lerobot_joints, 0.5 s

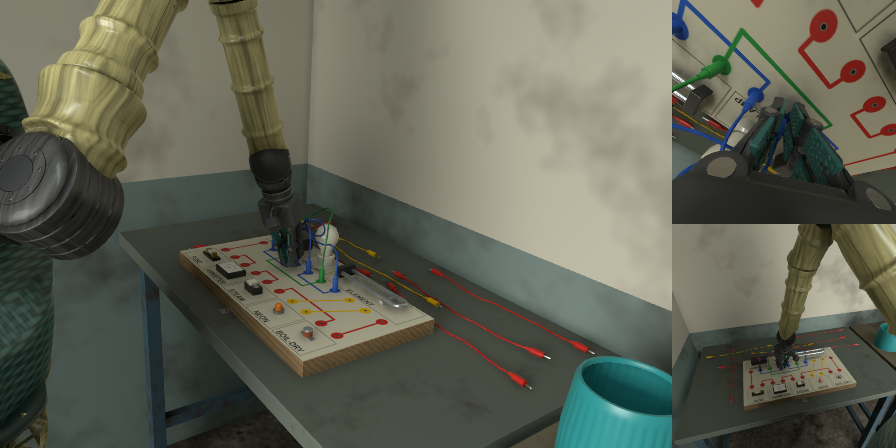R joints 141 -2 -5 123 -26 -2 30, 668 -274 66, 27 -11 -96, 11 99 -8, 11. Torso joints 579. Base. Camera -461 -766 566, 89 31 -33, 34 -94 5
{"j1.pos": 141.3, "j2.pos": -2.1, "j3.pos": -4.9, "j4.pos": 123.4, "j5.pos": -25.9, "j6.pos": -2.3, "j7.pos": 29.5, "grip.pos": 9, "t1.pos": 579.2, "forward.pos": 0.0, "left.pos": 0.0, "turn_left.pos": 0.0}

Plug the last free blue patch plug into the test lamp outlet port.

{"j1.pos": 140.3, "j2.pos": -1.9, "j3.pos": -4.6, "j4.pos": 122.6, "j5.pos": -25.8, "j6.pos": -3.3, "j7.pos": 29.6, "grip.pos": 5, "t1.pos": 578.3, "forward.pos": -0.2, "left.pos": 0.0, "turn_left.pos": 0.0}
